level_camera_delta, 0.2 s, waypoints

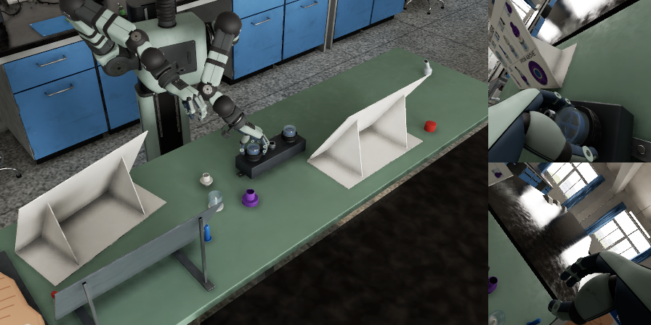R -138 790 1204, 25 94 -21, 72 -33 -61, 29, tips 12 18 104, 20 60 105, 5 60 105, -8 34 56. L 31 1023 1341, 0 100 -1, -100 0 -8, 54, tips 13 -5 104, 20 -72 105, 5 -72 106, -8 -34 55. Base. Camera 1097, 0 62 78, 100 0 0

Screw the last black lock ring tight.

R500500500500500500499t500500500i500500500m500500500r500500501 L500501500500508500484t500494500i500503500m500502500r500500500 B500500500
